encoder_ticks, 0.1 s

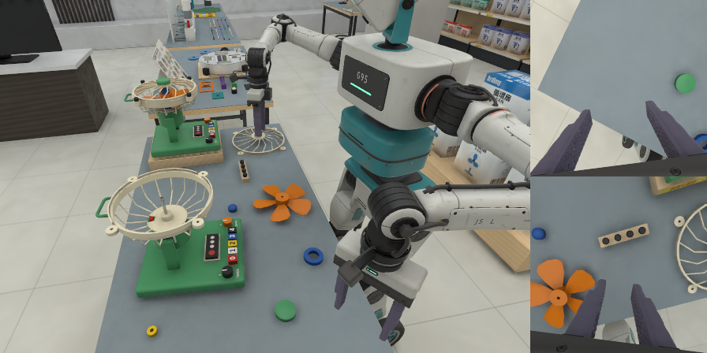R joints 116 68 -115 127 -83 84 -90, 352 -285 211, 0 0 -100, -55 -83 0, 38. L joints 95 81 -94 100 91 -90 48, 412 468 204, 2 0 -100, 49 -87 1, 80. Torso joints 387. Base. Camera 675 714 756, -26 -77 -59, -94 34 -2
3366,2826,736,3497,1103,2999,1025,38,3134,2974,978,3183,3082,1023,2591,80,387,0,0,2048

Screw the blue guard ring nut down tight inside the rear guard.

3364,2827,739,3497,1102,3000,1025,38,3113,2955,942,3292,3067,1077,2713,80,387,0,0,2048
